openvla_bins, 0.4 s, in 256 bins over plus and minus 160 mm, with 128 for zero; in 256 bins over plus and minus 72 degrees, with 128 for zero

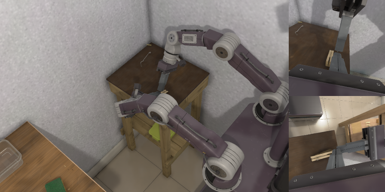R 81 -38 1559, -24 87 44, -58 23 -78, 1. L 65 -7 1565, 59 -23 78, 77 45 -45, 0. Camera 2053, -8 -63 -77

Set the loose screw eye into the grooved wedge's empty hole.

128 128 128 128 128 128 0 128 128 128 128 128 128 93
